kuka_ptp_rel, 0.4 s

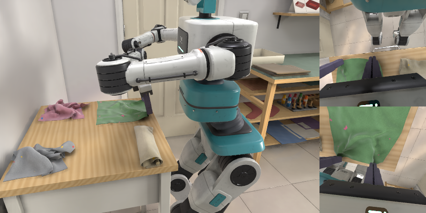R joints 76 68 -86 129 -84 86 53, 283 -228 831, -23 14 -96, 11 -98 -17, 2. L joints 84 8 -94 111 90 -74 -69, 263 -83 832, -17 -20 -96, -18 97 -17, 2. Torso joints 305. Base. Camera 292 841 1270, -7 -91 -41, -100 8 0

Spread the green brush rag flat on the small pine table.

R: PTP_REL {A1 -0.99, A2 -0.63, A3 -0.62, A4 0.64, A5 -1.41, A6 -1.02, A7 1.15}
R: GRIP(0.0)
L: PTP_REL {A1 -0.65, A2 0.86, A3 -0.88, A4 1.33, A5 -1.18, A6 0.64, A7 0.55}
L: GRIP(0.0)
